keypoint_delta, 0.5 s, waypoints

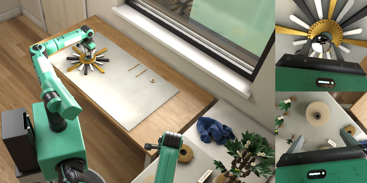R 199 1206 619, 1 100 1, -8 -1 100, 110. L -267 1465 1620, 1 100 0, -71 1 71, 57. Base. Camera 2317, 5 75 66, 100 -6 0

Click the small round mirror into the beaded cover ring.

R501500500 L487511506508499491491500508 B500500500
